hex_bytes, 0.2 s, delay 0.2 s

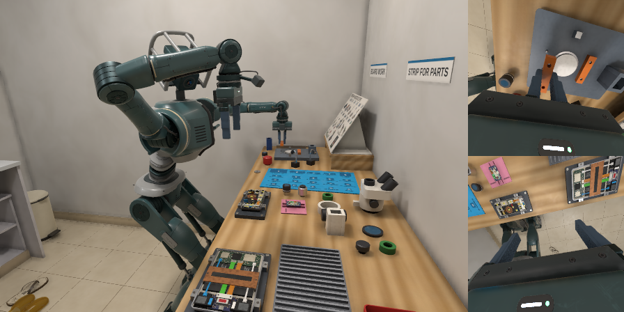R -13 152 765, 0 100 0, -24 0 -97, 110. L 266 394 1557, -1 100 0, 98 1 -19, 17. Base. Camera 484, -1 29 96, 100 5 0

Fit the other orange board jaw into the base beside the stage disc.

80080080080080080000080D7FC84D800800800FFF800800800
